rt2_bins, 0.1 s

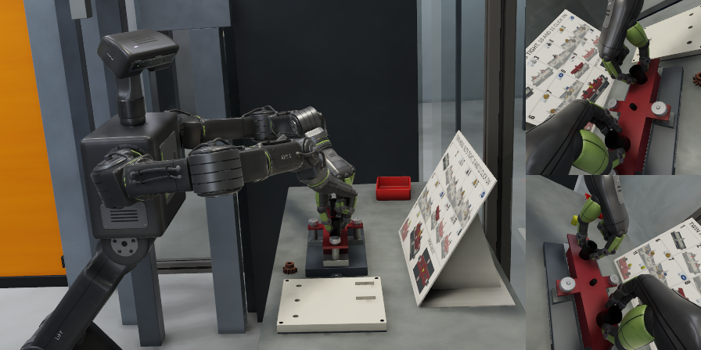R 488 -66 99, 1 1 -100, 70 71 1, 18, tips 15 30 124, 23 64 125, 6 62 125, -10 43 56, -22 42 51. L 486 78 99, 0 0 -100, -72 70 0, 17, tips 15 -31 124, 25 -64 125, 5 -62 124, -10 -43 56, -22 -42 51. Base. Camera 525 -1689 703, -12 95 -28, 99 10 -7

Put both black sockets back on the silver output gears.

0 128 128 130 128 128 128 246 128 128 128 128 128 128 128 128 128 128 128 128 128 128 128 128 128 130 128 128 128 249 128 128 128 128 128 128 128 128 128 128 128 128 128 128 128 128 128 128
